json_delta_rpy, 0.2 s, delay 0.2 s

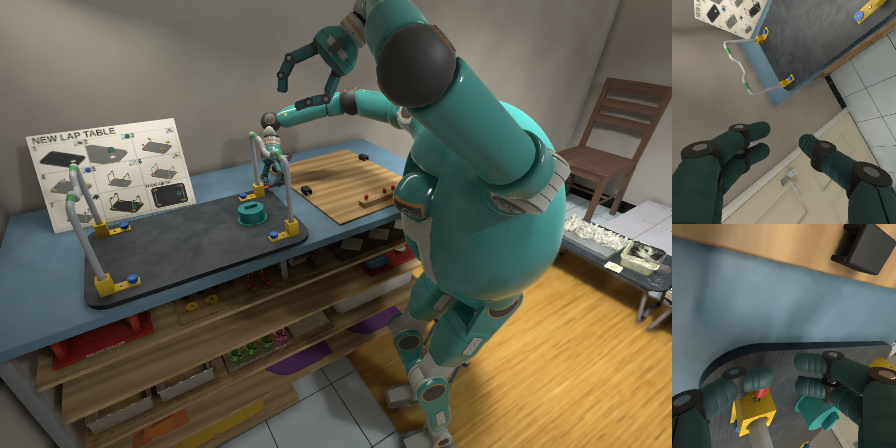R 472 -445 889, 7 53 -85, -60 70 39, 17, tips 0 -18 129, 12 16 130, -12 17 131. L 416 -3 1304, 76 -1 -65, -61 34 -71, 27, tips 0 23 145, 12 -21 147, -12 -21 147. Base. Camera 476 727 1466, -16 -83 -54, -98 20 -1

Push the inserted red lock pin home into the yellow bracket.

{"right": {"position": {"x": 1.5, "y": 0.4, "z": 0.1}}}
